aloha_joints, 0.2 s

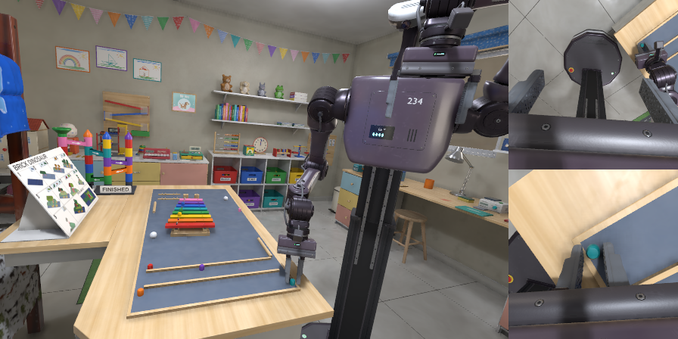R joints -36 5 1 118 -23 -66 5, 310 -197 26, 24 9 -97, 33 -94 0, 22. L joints 164 13 -124 110 -50 63 -172, 374 27 522, 0 0 -100, 0 -100 0, 110. Torso joints 832. Base. Camera 974 -55 484, -89 -41 -20, -43 90 10
[2.856, 0.223, -2.169, 1.912, -0.870, 1.092, -3.008, 1.00, -0.628, 0.086, 0.020, 2.061, -0.400, -1.150, 0.096, 0.20, 0.832, 0.000, 0.000, 0.000]

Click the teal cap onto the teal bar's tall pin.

[2.856, 0.223, -2.169, 1.912, -0.869, 1.092, -3.008, 1.00, -0.628, 0.087, 0.020, 2.061, -0.400, -1.150, 0.095, 0.00, 0.832, 0.000, 0.000, 0.000]
